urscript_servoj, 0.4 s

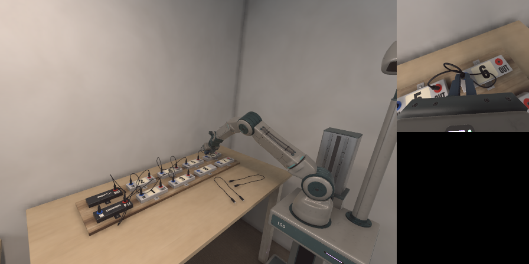R joints 74 54 -31 79 43 15 -16, -12 -749 80, -19 -62 -76, -96 29 0, 11. Torso joints 515. Base. Camera 912 184 646, -63 -71 -30, -76 65 4
servoj([1.2981, 0.9456, -0.5415, 1.3761, 0.7473, 0.2679, -0.2791])
rq_move(230)
set_torso([0.515])
set_base([0.000, 0.000, 0.0000])

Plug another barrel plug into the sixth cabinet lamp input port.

servoj([1.3169, 0.9605, -0.5231, 1.3662, 0.7505, 0.2562, -0.2895])
rq_move(255)
set_base([0.000, 0.000, -0.0001])
